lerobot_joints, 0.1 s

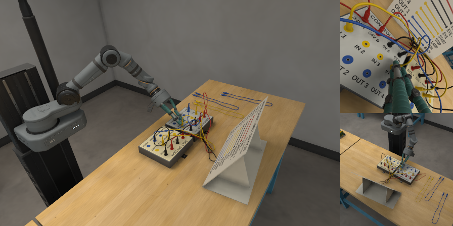R joints -77 20 50 95 -98 46 28, 536 496 76, 75 1 -66, 66 0 75, 14. Torso joints 764. Base. Camera 1137 -337 832, -52 64 -56, 80 60 -5
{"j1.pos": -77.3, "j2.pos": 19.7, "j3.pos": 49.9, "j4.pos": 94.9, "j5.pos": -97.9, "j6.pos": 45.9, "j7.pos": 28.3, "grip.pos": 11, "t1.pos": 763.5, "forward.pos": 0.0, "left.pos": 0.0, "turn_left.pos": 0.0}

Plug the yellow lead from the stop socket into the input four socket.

{"j1.pos": -73.0, "j2.pos": 16.9, "j3.pos": 47.9, "j4.pos": 91.2, "j5.pos": -80.8, "j6.pos": 41.9, "j7.pos": 12.3, "grip.pos": 0, "t1.pos": 763.4, "forward.pos": 0.0, "left.pos": -0.1, "turn_left.pos": 0.0}
